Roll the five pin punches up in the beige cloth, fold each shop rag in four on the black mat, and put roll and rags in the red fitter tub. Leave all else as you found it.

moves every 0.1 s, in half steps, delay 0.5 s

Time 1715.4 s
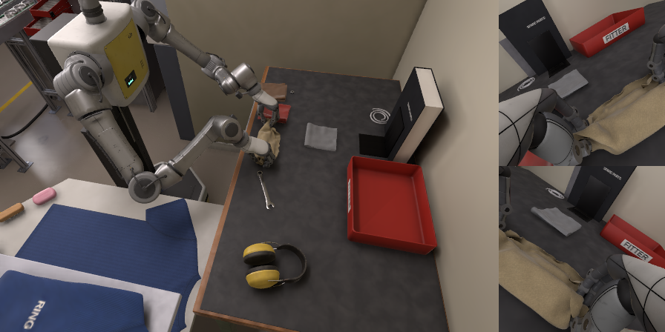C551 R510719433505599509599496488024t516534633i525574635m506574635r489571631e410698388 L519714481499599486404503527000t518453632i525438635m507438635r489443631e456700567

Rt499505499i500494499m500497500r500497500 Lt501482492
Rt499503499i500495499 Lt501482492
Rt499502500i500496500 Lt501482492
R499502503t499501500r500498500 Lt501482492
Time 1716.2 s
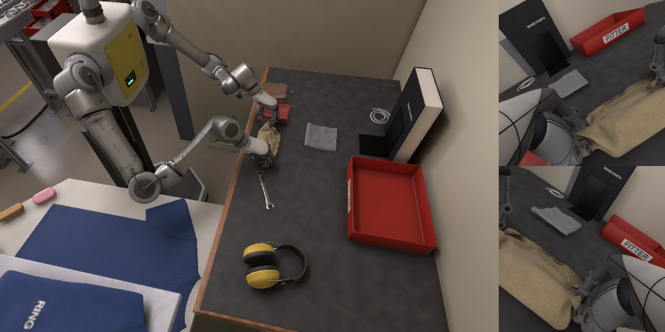C551 R510719433505599509599496488001t519548630i524565634m506566634r489566631e410698388 L519714481499599486404503527000t518453632i525438635m507438635r489443631e456700567

Rt499502499i500497499m500499500 Lt501482492
R496502502t500509497i499493498m500497500 Lt501482492
Rt500512495i499491497m500496499 Lt501482492
Rt500511495 Lt501482492
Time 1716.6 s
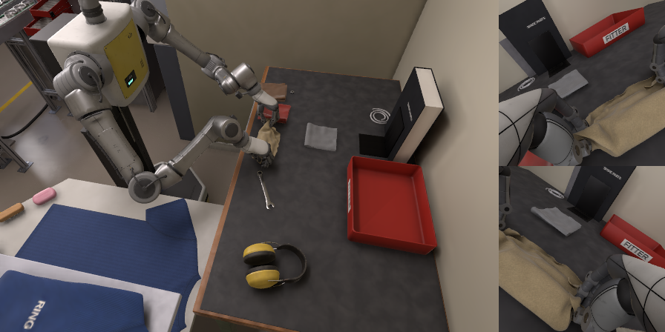C551 R510719433505599509599496488003t518546632i524564634m506566634r489564631e410698388 L519714481499599486404503527000t518453632i525438635m507438635r489443631e456700567

Rt500511495m500497499r500499500 Lt501482492
Rt500511495 Lt501482492
Rt500511495 Lt501482492
Rt500511495 Lt501482492
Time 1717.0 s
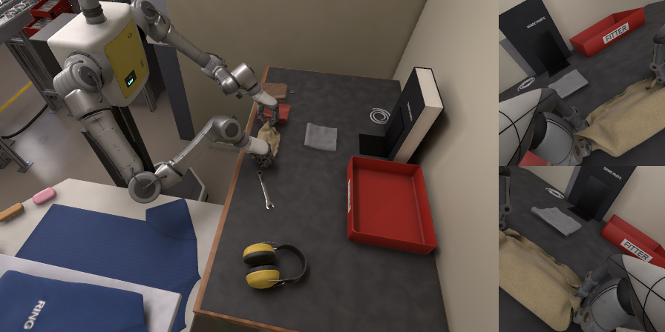C551 R510719433505599509599496488000t518548631i524563634m506564634r489563631e410698388 L519714481499599486404503527000t518453632i525438635m507438635r489443631e456700567

Rt500511495 Lt501482492
Rt500511495 Lt501482492
Rt500511495 Lt501482492
R498498501t500511495 Lt501482492
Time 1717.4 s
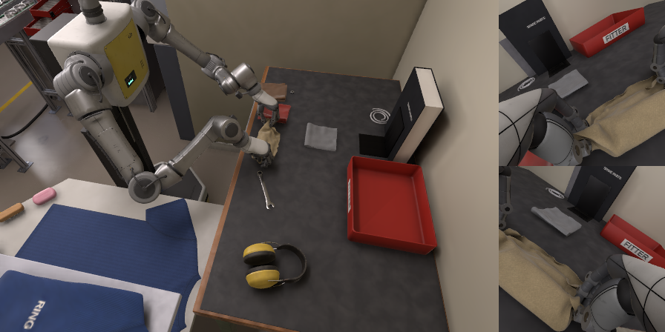C551 R510719433505599509599496488000t518548631i525563634m506564634r489562631e410698388 L519714481499599486404503527000t518453632i525438635m507438635r489443631e456700567

Rt500511495 Lt501482492
Rt500511495 Lt501482492
R497496503t500511495 Lt501482492
R499494503498500501500t500511495 Lt501482492
R499492503t500511496 Lt501482492
R498490501t500511496 Lt501482492
R498490501t500511495 Lt501482492
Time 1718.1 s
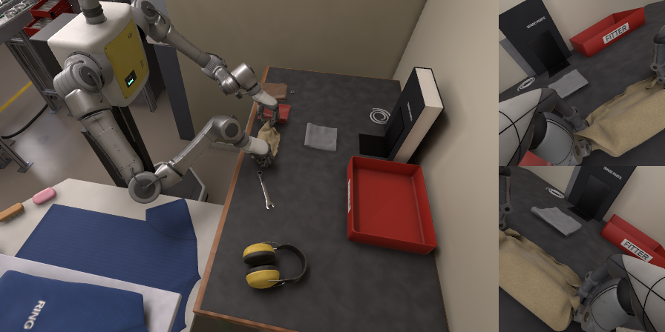C551 R510719433505599509599496488000t518548631i525563634m506564634r489562631e410698388 L519714481499599486404503527000t518453632i525438635m507438635r489443631e456700567

R498490501t500511495i499491497m500497499r500499500 Lt501482492
R499490503t500511495 Lt501482492
R499492503t500511495 Lt501482492
R499492503t500511495 Lt501482492
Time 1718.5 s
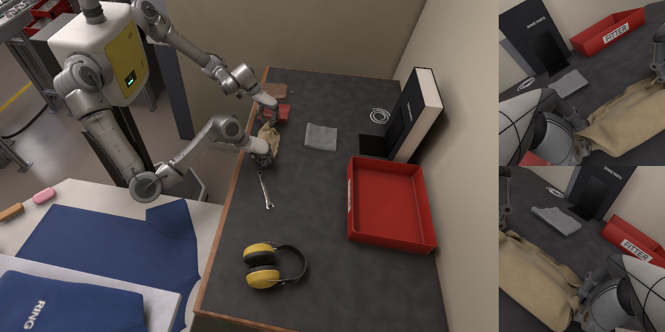C551 R510718433504600508599497488000t518549631i525564634m506564634r489562631e411697388 L519714481499599486404503527000t518453632i525438635m507438635r489443631e456700567

R498490501t500511495 Lt501482492
R498490501t500511495 Lt501482492
R496490502t500511495 Lt501482492
R497492503t500511495 Lt501482492
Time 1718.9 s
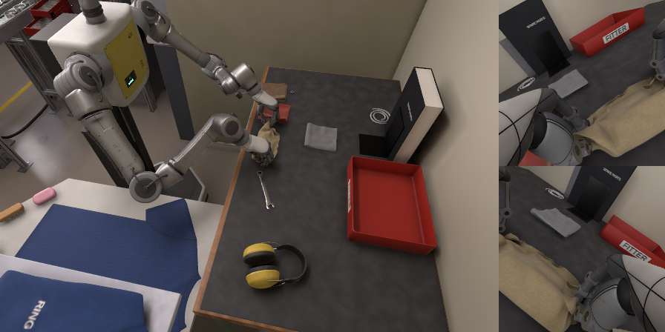C551 R510716433504600508599497488000t519549631i525564634m506564634r489561631e411697388 L519714481499599486404503527000t518453632i525438635m507438635r489443631e456700567

R499492503t500511496 Lt501482492
R498492501t500511496 Lt501482492
R498490501t500511495 Lt501482492
Rt500511495i498490497m500496499 Lt501482492
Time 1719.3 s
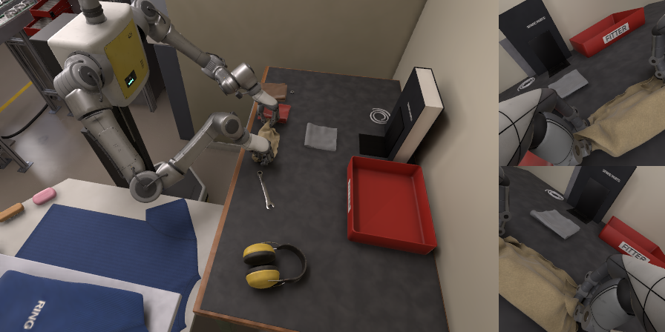C551 R510715433504600508599497488000t519549631i525564634m506564634r489561631e412696388 L519714481499599486404503527000t518453632i525438635m507438635r489443631e456700567

R498494501t500511495r500499500 Lt501482492
Rt500511495 Lt501482492
Rt500512495 Lt501482492
Rt501512495 Lt501482492
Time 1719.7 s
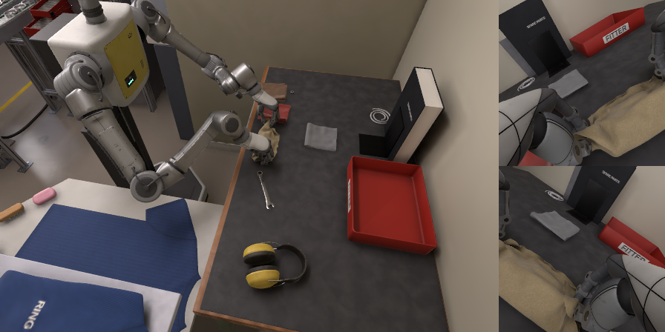C551 R510714434504600508599497488000t519549631i525564635m506564634r489561631e412696388 L519714481499599486404503527000t518453632i525438635m507438635r489443631e456700567

Rt501512495 Lt501482492
Rt501512495 Lt501482492
Rt501513495 Lt501482492
Rt501513495 Lt501482492
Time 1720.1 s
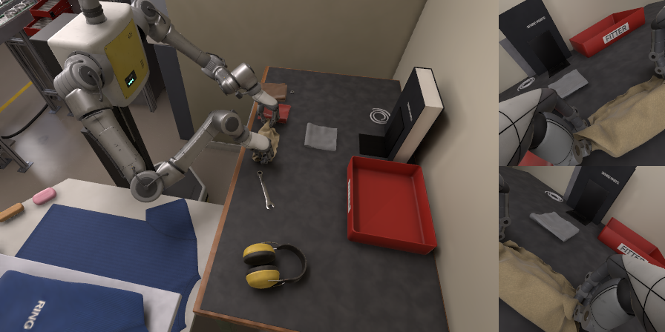C551 R510713434504600508599497488000t518549632i525564635m507563634r489560631e413695388 L519714481499599486404503527000t518453632i525438635m507438635r489443631e456700567

R498496501t501513495m500496499 L498496501t501482492
R498494501t501513494i499489496r500499500 L498494501t501482492
R498490501t501513494m500495498 L498492501t501482492
R499490503t501513494 L499490503t501482492
R499490503t501513494i498489496 L499488503t501482492
R498490501t501513494 L498490501t501482492
R498488501t501513494 L498490501t501482492
R498488501t501513494 L499490503t501482492
R499490503t501513494 L499490503t501482492
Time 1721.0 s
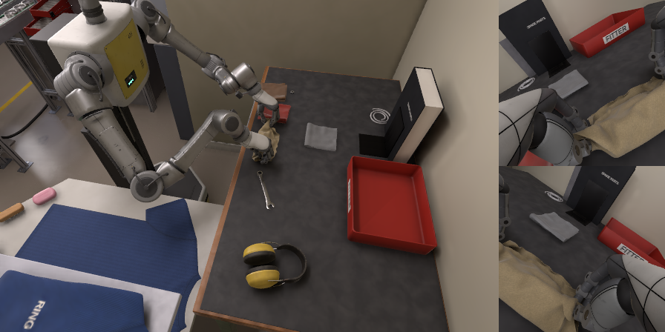C551 R510712433504600508599497488000t518549632i526564635m507564635r489559631e413695388 L519713480499599486404503527000t518453632i525438635m507438635r489443631e456699567

R499490503t501513494 L499492503t501482492
R499488503t501513494 L498490501t501482492
R498488501t501513494 L498490501t501482492
R498488501t501513494 L498490501t501482492
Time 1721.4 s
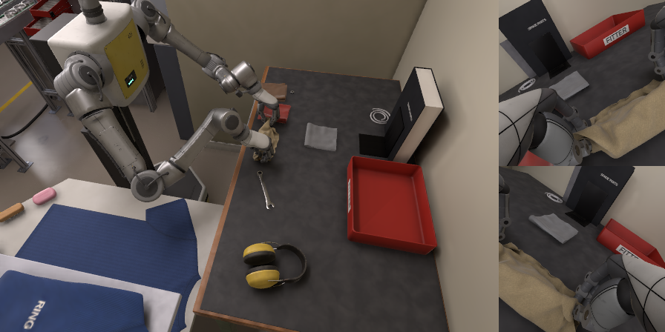C551 R510710433504600508599497488000t518549632i525564635m507563635r489559631e414694387 L519711480499599486404503527000t518453632i525438635m507439635r489443631e457699567

R496490502t501513494 L498490501t501482492
R496490502t501513494 L498488501t501482492
R498488501t501513494 L499488503t501482492
R498488501t501513494 L499488503t501482492
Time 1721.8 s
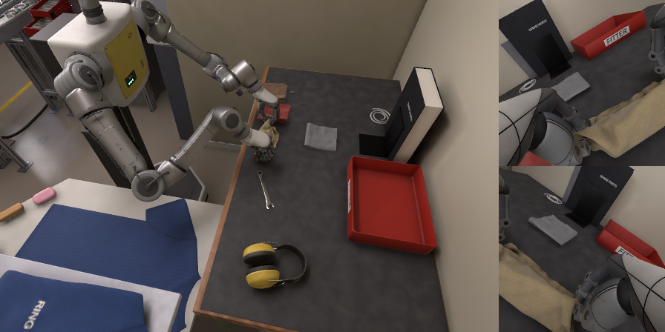C551 R511709434504600508599497488000t518549632i525564635m507563635r489559631e415694387 L519710480499599486404503527000t518453632i525438635m507439635r489443631e457698566

R498490501t501513494 L499490503t501482492
R498490501t501513494 L496492502t501482492
Rt501513494 L496492502t501482492
R498494501t501513494 Lt501482492
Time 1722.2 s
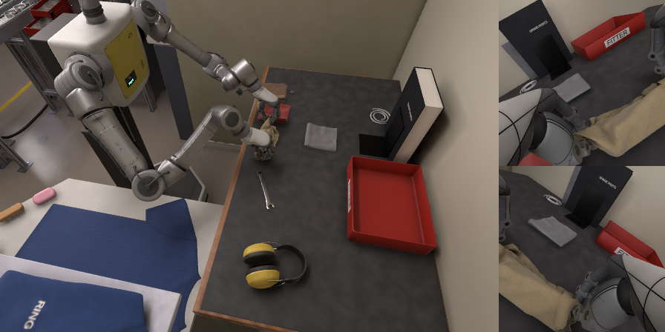C551 R511707434504600508599497488000t518549632i525564635m507563635r489559631e415693387 L519708480499599486404503527000t518453632i525437635m507439635r489443631e458698566

Rt501513494 Lt501482492
Rt501513494 Lt501482492
Rt501513494 Lt501482492
Rt501513494 Lt501482492
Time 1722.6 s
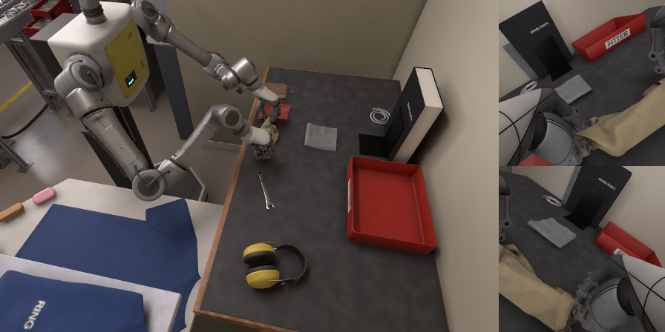C551 R511706434504600508599497488000t518549632i525564635m507563635r489559631e416693387 L519707480499599486404503527000t518453632i525437635m507439635r489443631e458697566

Rt501513494 Lt501482492
Rt501513494 Lt501482492
Rt501513494 Lt501482492
Rt501513494 Lt501482492
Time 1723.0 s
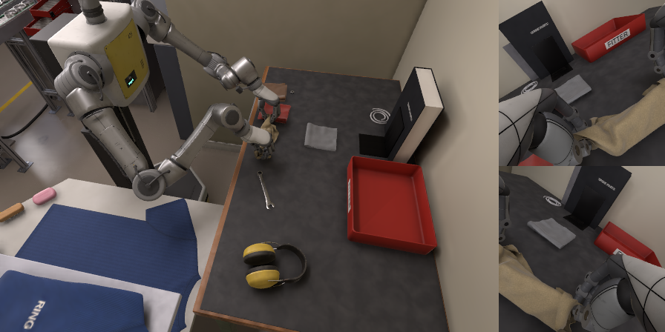C551 R511706434504600508599497488000t518549632i525564635m507563635r489559631e416692387 L519707480499599486404503527000t518453632i525437635m507439635r489443631e458697566

Rt501513494 Lt501482492
Rt501513494 Lt501482492
Rt501513494 Lt501482492
Rt501513494 Lt501482492
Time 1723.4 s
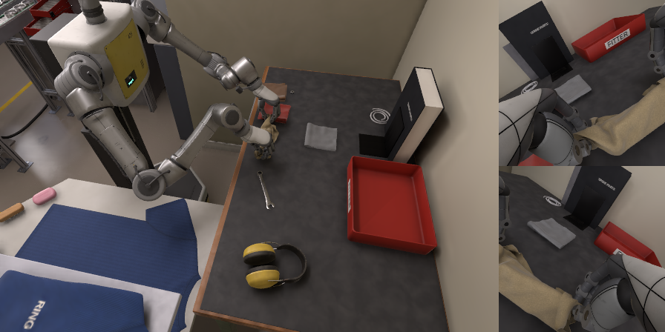C551 R511706434504600508599497488000t518549632i525564635m507563635r489559631e416692387 L519707480499599486404503527000t518453632i525438635m507439635r489443631e458697566

Rt501513494 Lt501482492
Rt501513494 Lt501482492
Rt501513494 Lt501482492
Rt502520490i497485494m499493497 L499496503t502478490i497517493m499507497
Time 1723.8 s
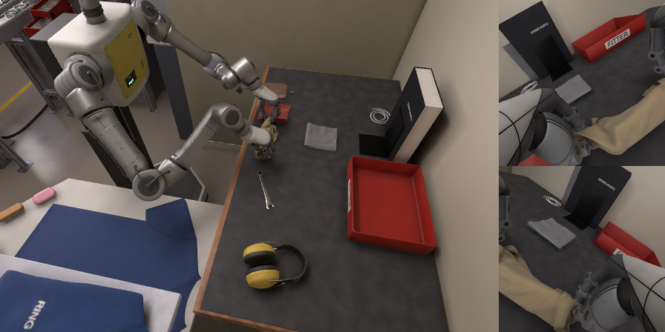C551 R511706434504600508599497488000t518549632i525564635m507563635r489559631e416692387 L519707480499599486404503527000t518453632i525438635m507439635r489443631e458697566

R501494502t502521490i497484494 L501496502t502477489i497518493
R504492500t502522490 L504496500t502477489m500508497
R506492499t502522489m500493497 L508494498t502477489
R508492498t502522489i498483493 L511494499t502477488i498519492r500501500
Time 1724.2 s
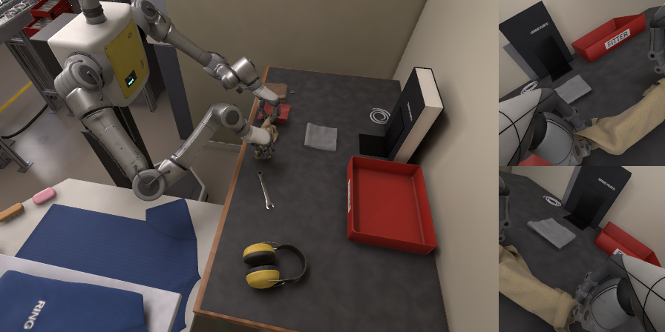C551 R511706434504600508599497488000t518549632i525564635m507563635r489559631e416692387 L519707480499599486404503527000t518453632i525437635m507439635r489443631e458697566

R513490499t502522489i497482493r500499500 L511494499t502476488
R514490498t502522489i497482493 L513494499t502476488m499508496
R516488497t502522489m500492497 L516494497t502476488
R518488496t502522489 L519492494t502476488
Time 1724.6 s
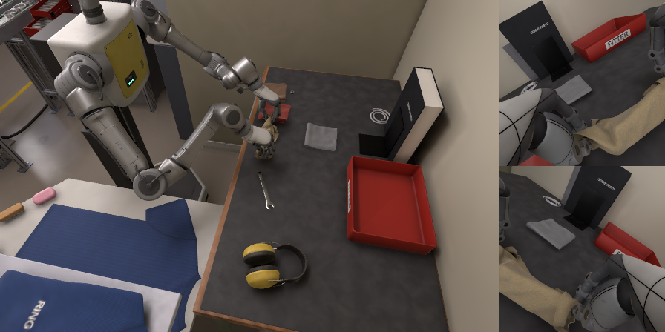C551 R512705433504600508599497488000t519550632i525564635m506562634r489559631e417692387 L521707480499599486404503527000t518453632i523437636m507440635r489443631e459696565

R520490495t502522489 L519492494t502476488
R517492494t502522489 L518494496t502476488
R517492494t502522489 L518494496t502476488
R517492494t502522489 L517494494t502476488
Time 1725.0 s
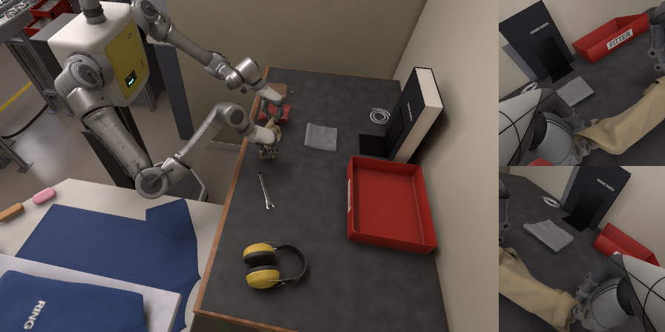C551 R515704433504600508599497488000t519550632i525564636m506562634r489558631e419690388 L524707479499599486404503527000t518453632i523437636m506440635r489444631e460695564

R517492494t502522489 L517494494t502476488
R516492493t502522489 L517494494t502476488
R518494492t502522489 L517494494t502476488
R518494492t502522489 L516494493t502476488
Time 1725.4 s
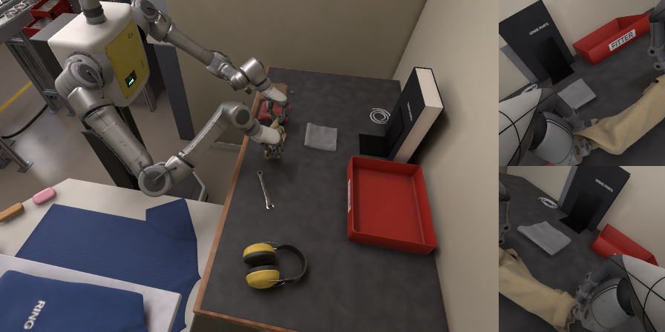C551 R521703431504600508599497488000t519550632i525564636m507562635r489558631e422688389 L529706477499599486404503527000t518453632i523437636m506440635r489444631e463693562

R516494491t502522489 L516494491t502476488
R515494489t502522489 L517494490t502476488
R515494489t502522489 L517494490t502476488
R517492488t502522489 L515494489t502476488
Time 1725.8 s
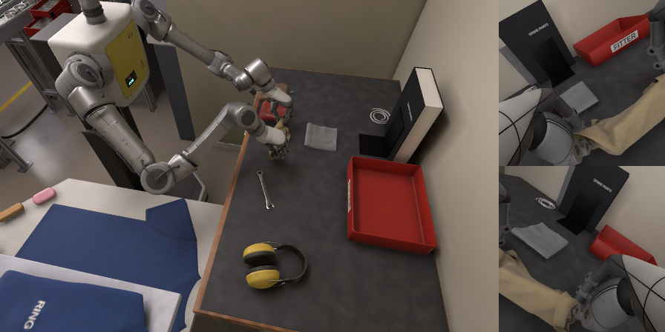C551 R525702429504600508599497488000t519550632i525564636m507562635r489558631e425686389 L533706476499599486404503527000t518453632i523437636m506440635r489444631e464691559

R517492488t502522489 L515494489t502476488
R516494486t502522489 L517494488t502476488
R516496486t502522489 L517494488t502476488
R514494487t502522489 L515496489t502476488
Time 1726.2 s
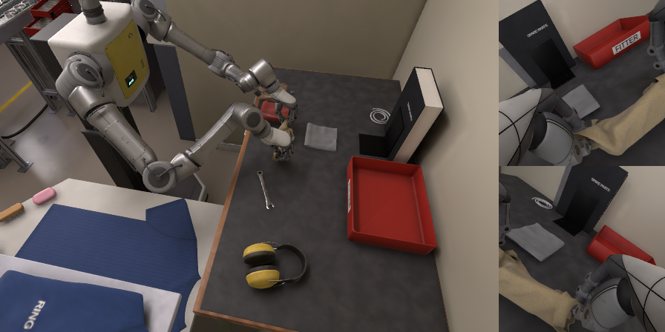C551 R529702427504600508599497488000t519550632i525564636m507562635r489558631e426684390 L538706473499599486404503527000t518453632i523437636m506440635r489444631e466688556

R513494490t502522489 L513494490t502476488
R509494491t502522489 L509494491t502476488
R506494493t502522489 L506496495t502476488
R506496493t502522489 L505496496t502476488
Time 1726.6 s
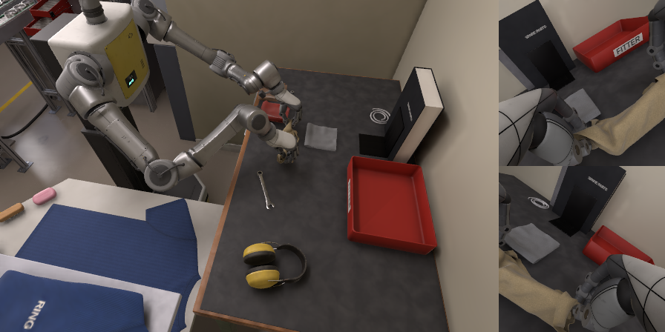C551 R533702423504600508599497488000t519550632i525564636m507562635r489558631e428682390 L542706469499599486404503527000t518453632i523437636m506440635r489444631e468686552

R505496496t502522489 L504494498t502476488
Rt502522489 L502494499t502476488
Rt502522489 Lt502476488
Rt502522489 Lt502476488
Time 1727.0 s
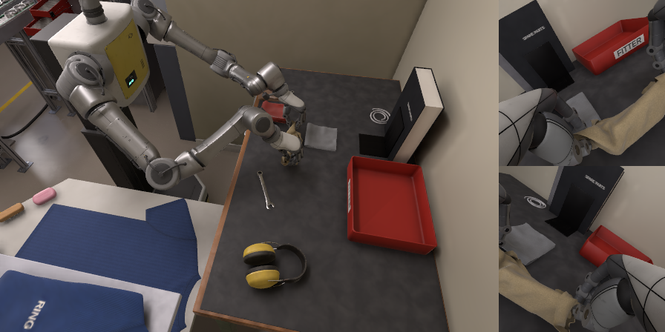C551 R536701421504600508599497488000t519550632i525564636m507562635r489558631e430681390 L545706467499599486404503527000t518453632i523437636m506440635r489444631e469684549

Rt502522489 Lt502476488
Rt502522489 Lt502476488
Rt502522489 Lt502476488
Rt502522489 Lt502476488
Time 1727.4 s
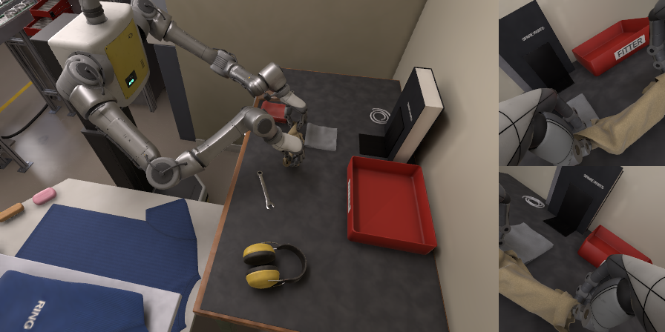C551 R537701420504600508599497488000t519550632i525564636m507562635r489558631e430681390 L545705467499599486404503527000t518453632i523437636m506440635r489444631e469683548

R498494501t502522489 L497494503t502476488
R497492499t502522489 L496492502t502476488
R496488500t502522489 L496490502t502476488
R496486502t502522489 L496486502t502476488
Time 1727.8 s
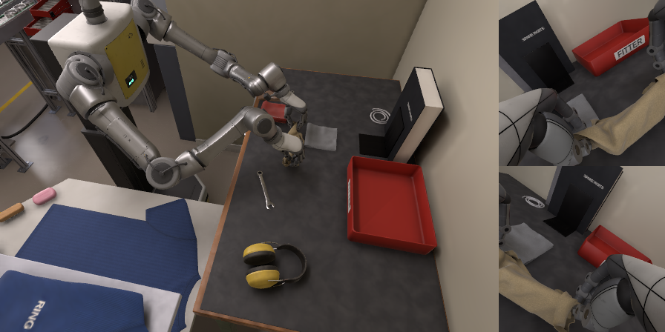C551 R537701421504600508599497488000t519550632i525564636m507562635r489558631e430681390 L545705467499599486404503527000t518453632i523437636m506440635r489444631e469683548

R496484502t502522489 L498484501t502476488e508486498
R498482501t502522489 L498482501t502476488
R497480499t502522489 L496480502t502476488
R496478500t502522489 L496478502t502476488
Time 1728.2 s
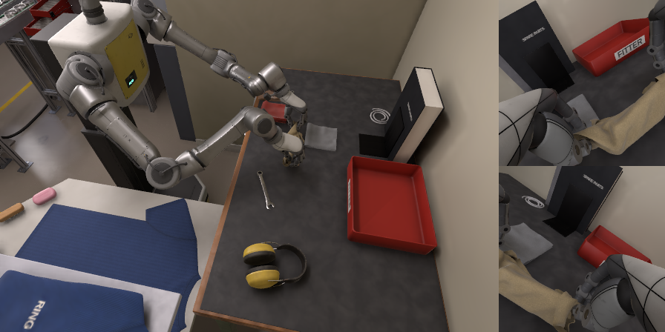C551 R537701420504600508599497488000t519550632i525564636m507562635r489558631e430680390 L545705466499599486404503527000t518453632i523437636m506440635r489444631e469683548

R496476500t502522489 L498476501t502476488
R497474499t502522489 L497474499t502476488
R497476499t502522489 L496474500t502476488
R497476499t502522489 L496476502t502476488
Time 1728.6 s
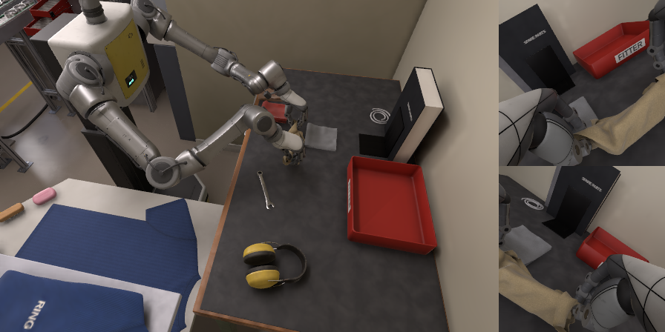C551 R537698420504600508599497488000t519550632i525564636m507562635r489558631e431679389 L545702466499599486404503527000t518453632i523437636m506440635r489444631e470681549

R497476499t502522489 L498476501t502476488
R496474500t502522489 L497476499t502476488
R496474500t502522489e509482496 L496476500t502476488
R497476499t502522489 L496476500t502476488
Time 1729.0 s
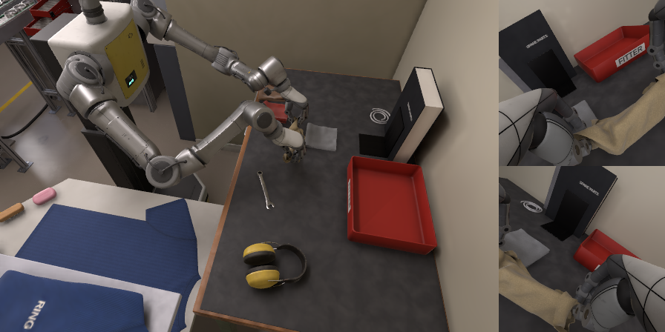C551 R536693419504600508599497488000t519550632i525564636m507562635r489558631e432677389 L545697465499599486404503527000t518453632i523437636m506440635r489444631e471679548

R497478499t502522489 L497478499t502476488
R497478499t502522489 L497480499t502476488
R496480500t502522489 L496482502t502476488
R496484502t502522489 L496482502t502476488
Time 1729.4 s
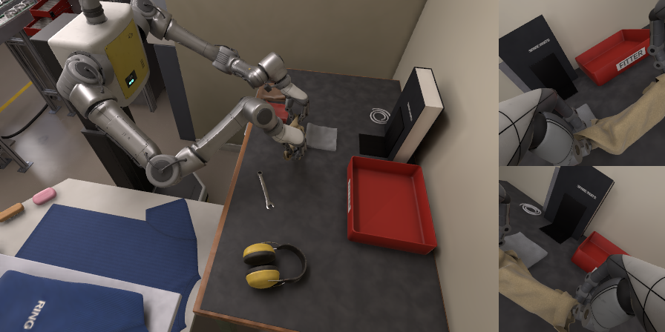C551 R536688419504600508599497488000t519550632i525564636m507562635r489558631e432674388 L545693465499599486404503527000t518453632i523437636m506440635r489444631e472677547

R496486502t502522489 L497484503t502476488
R498488501t502522489 L497488503t502476488
Rt502522489 Lt502476488
Rt502522489 Lt502476488
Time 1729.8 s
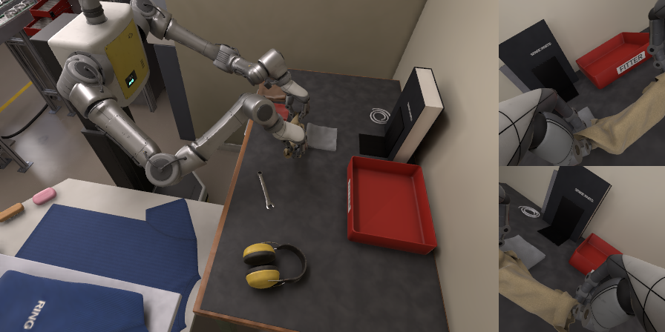C551 R536685418504600508599497488000t519550632i525564636m507562635r489558631e433672387 L545690464499599486404503527000t518453632i523437636m506440635r489444631e473675546

Rt502522489 Lt502476488
Rt502522489 Lt502476488
Rt502522489 Lt502476488
Rt502522489 Lt502476488
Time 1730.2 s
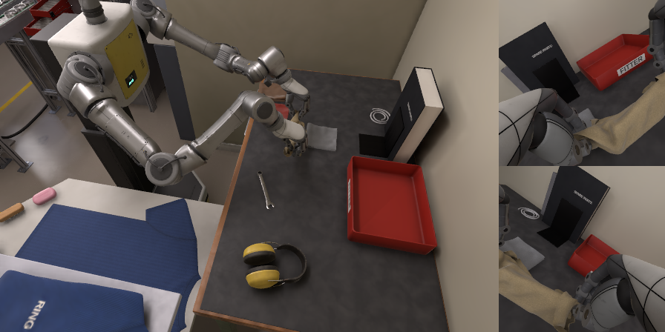C551 R536684418504600508599497488000t519550632i525564636m507562635r489558631e434671387 L545688464499599486404503527000t518453632i523437636m506440635r489444631e474675546

Rt502522489 Lt502476488
Rt502522489 Lt502476488 B503500499
Rt502522489 Lt502476488 B508501496
Rt502522489 L501496502t502476488 B516501493
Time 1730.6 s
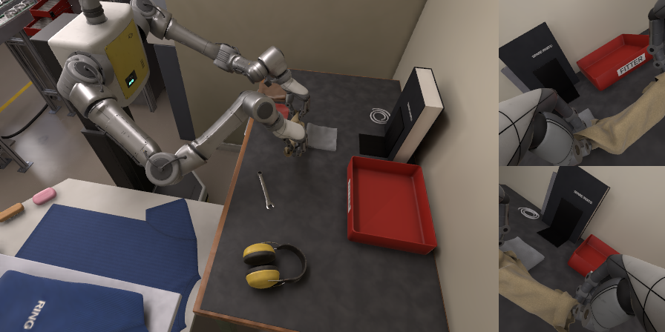C551 R536684418504600508599497488000t519550632i525564636m507562635r489558631e434671387 L545688464499599486404503527000t518453632i523437636m506440635r489444631e474675546

Rt502522489 Lt502476488 B523502490
Rt502522489 Lt502476488 B530502488
Rt502522489 Lt502476488 B536502485
Rt502522489 Lt502476488 B540503483
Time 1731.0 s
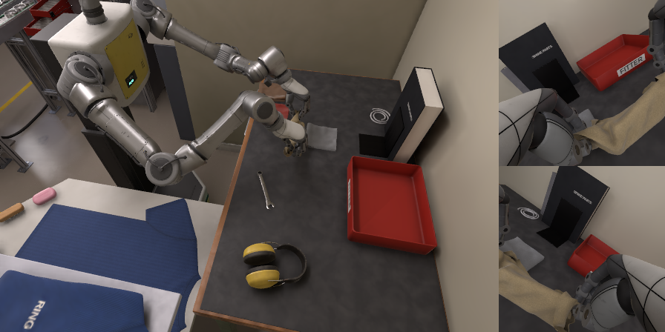C551 R537683417504600508599497487000t519550632i525564636m507562635r489558631e435671386 L546688463499599486404503528000t518453632i523437636m506440635r489444631e475675545

Rt502522489 Lt502476488 B544503481
Rt502522489 Lt502476488 B546503480
Rt502522489 Lt502476488 B547503480
Rt502522489 Lt502476488 B546503481
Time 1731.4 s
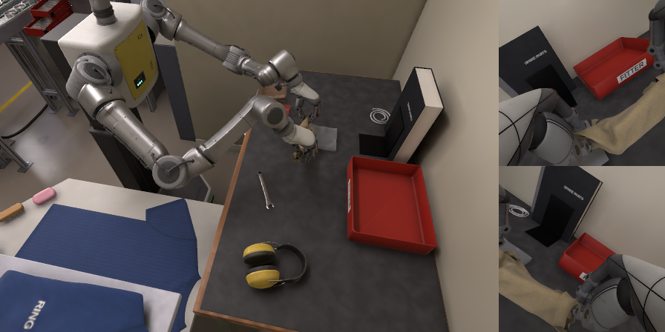C551 R547684409504600508599497484000t519550632i525564636m507562635r489558631e443671382 L557688455499599486405503531000t518453632i523437636m506440635r489444631e489674539

Rt502522489 Lt502476488 B545503481
Rt502522489 Lt502476488 B542503482
Rt502522489 Lt502476488 B538502484
Rt502522489 Lt502476488 B533502486
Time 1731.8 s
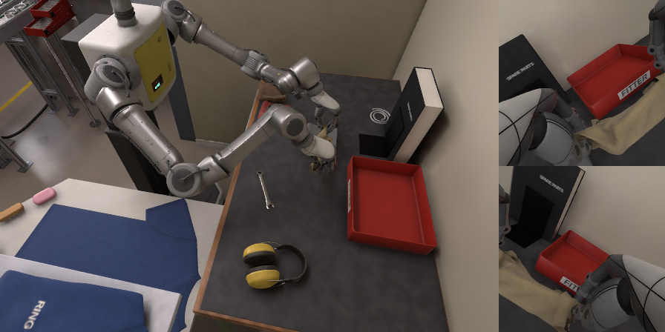C551 R560684395505600508598497478000t519550632i525564636m507562635r489558631e455672374 L573688440498599486407503537000t518453632i523437636m506440635r489444631e511674528

Rt502522489 Lt502476488 B526502489
Rt502522489 Lt502476488 B519501492
Rt502522489 Lt502476488 B512501495
Rt502522489 Lt502476488
